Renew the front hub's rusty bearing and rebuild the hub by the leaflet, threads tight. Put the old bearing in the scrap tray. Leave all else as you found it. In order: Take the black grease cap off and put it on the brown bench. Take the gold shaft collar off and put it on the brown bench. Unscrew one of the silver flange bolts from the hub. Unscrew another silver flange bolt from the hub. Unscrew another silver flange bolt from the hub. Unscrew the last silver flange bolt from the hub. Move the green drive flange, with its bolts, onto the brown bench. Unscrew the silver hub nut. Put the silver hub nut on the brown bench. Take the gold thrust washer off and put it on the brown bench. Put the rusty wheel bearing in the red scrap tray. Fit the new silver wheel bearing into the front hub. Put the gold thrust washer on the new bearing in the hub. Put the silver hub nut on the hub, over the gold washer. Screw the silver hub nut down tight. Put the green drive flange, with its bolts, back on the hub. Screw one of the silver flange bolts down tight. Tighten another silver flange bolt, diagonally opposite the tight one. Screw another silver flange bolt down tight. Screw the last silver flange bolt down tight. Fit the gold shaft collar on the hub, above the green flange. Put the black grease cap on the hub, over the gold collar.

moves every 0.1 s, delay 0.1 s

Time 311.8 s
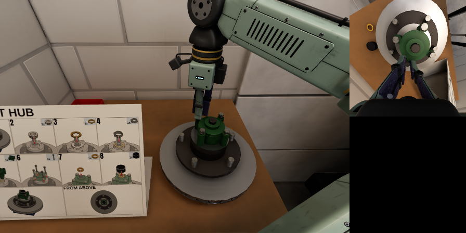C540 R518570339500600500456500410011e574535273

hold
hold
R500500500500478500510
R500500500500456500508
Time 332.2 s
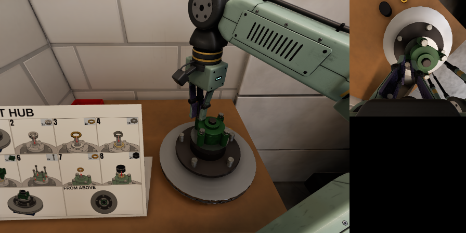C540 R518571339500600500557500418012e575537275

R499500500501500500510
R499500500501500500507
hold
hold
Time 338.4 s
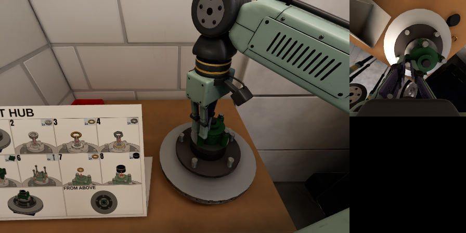C540 R518570323500600500583500555012e580540265

R499500499500553501500e500499499
R499500499500554501500e500500500
R499500499500555501500e500501500
R499500499500555500500e500501501
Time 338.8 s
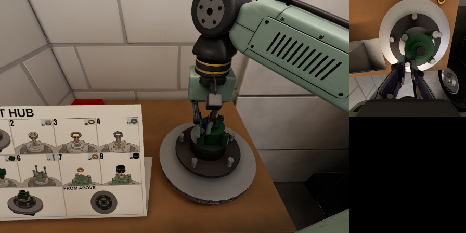C540 R518570323500600500598500481012e580539264

R499500500500555500500e501502502
R499500500500543501500e500501501
R499500500500521501500
hold
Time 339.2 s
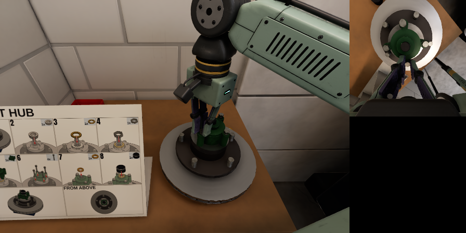C540 R518570323500600500560500420012e580540265

hold
R499500500500477500510
R499500500500454500507e506521518
R500500500500444501500e503512510
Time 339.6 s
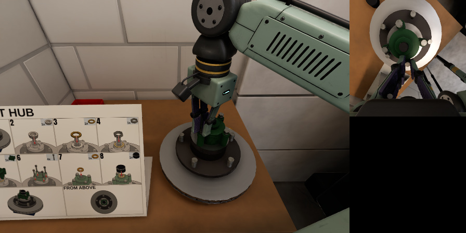C540 R518570323500600500564500423013e580541266

R500500500500445500500e501504504
R500500500500444500500e500501501
R500500500500444500500e500502502
R500500500500445500500e500501501
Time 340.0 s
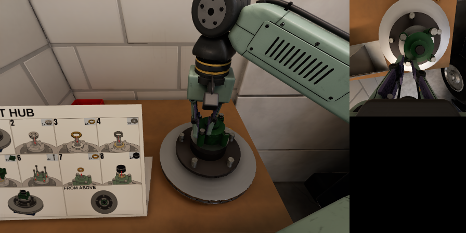C540 R518570323500600500600500494019e581545269

R500500500500446500500e499498499
R500500500500445500500e499496497
R500500500500444500500e500498499
R500500500501444500500e500499499
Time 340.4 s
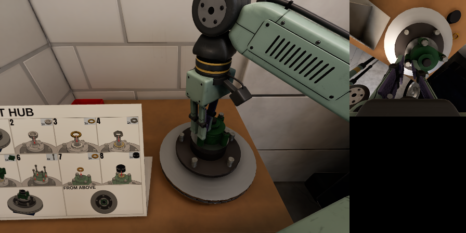C540 R518570323500600500574500567019e581544269

R500500500500445500500e500502502
R500500500500445500500e500501501
R500500500500447500488e500500500
R500500500500460500500e501502501
